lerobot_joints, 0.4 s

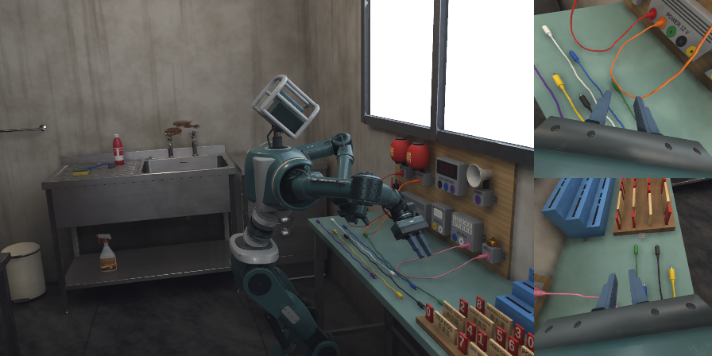R joints 113 68 -130 124 -129 101 -46, 400 -445 119, 20 -70 -68, -97 -23 -4, 21. L joints 104 -9 -118 111 -106 101 -17, 374 19 86, 57 46 -68, 67 -74 6, 40. Torso joints 350. Base. Camera -369 -1802 717, 19 96 -22, 98 -20 -4
{"right_j1.pos": 113.1, "right_j2.pos": 68.3, "right_j3.pos": -129.9, "right_j4.pos": 123.6, "right_j5.pos": -129.4, "right_j6.pos": 100.7, "right_j7.pos": -46.5, "right_grip.pos": 19, "left_j1.pos": 103.6, "left_j2.pos": -9.2, "left_j3.pos": -117.7, "left_j4.pos": 110.6, "left_j5.pos": -105.7, "left_j6.pos": 101.0, "left_j7.pos": -17.1, "left_grip.pos": 36, "t1.pos": 350.1, "forward.pos": 0.0, "left.pos": 0.0, "turn_left.pos": 0.0}

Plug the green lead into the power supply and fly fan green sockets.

{"right_j1.pos": 104.7, "right_j2.pos": 71.9, "right_j3.pos": -129.0, "right_j4.pos": 110.4, "right_j5.pos": -133.8, "right_j6.pos": 97.6, "right_j7.pos": -48.7, "right_grip.pos": 19, "left_j1.pos": 99.1, "left_j2.pos": -13.9, "left_j3.pos": -119.6, "left_j4.pos": 101.1, "left_j5.pos": -101.1, "left_j6.pos": 104.4, "left_j7.pos": -15.8, "left_grip.pos": 36, "t1.pos": 349.2, "forward.pos": 0.1, "left.pos": 0.0, "turn_left.pos": 0.0}
